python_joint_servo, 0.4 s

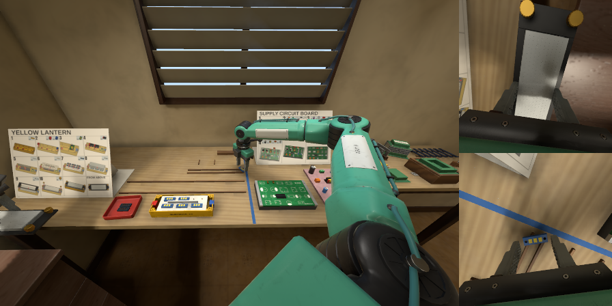R joints 102 67 -114 91 94 -77 117, 586 -489 35, 0 -1 -100, -100 6 0, 52. L joints 90 36 -83 62 -93 96 80, 751 326 127, 0 0 -100, -81 59 -1, 57. Torso joints 509. Base. Camera 127 -54 548, 66 -50 -56, -61 -80 0
right.servo_j([1.782, 1.167, -1.988, 1.597, 1.642, -1.346, 2.034])
right.gripper.move(0.052)
left.servo_j([1.569, 0.631, -1.449, 1.084, -1.628, 1.668, 1.393])
left.gripper.move(0.057)
torso.move(0.509)
base.move(0.000, 0.000, 0.000)

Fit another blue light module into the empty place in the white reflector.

right.servo_j([1.757, 1.166, -1.990, 1.595, 1.633, -1.320, 2.037])
left.servo_j([1.570, 0.632, -1.449, 1.085, -1.627, 1.669, 1.393])
left.gripper.move(0.052)
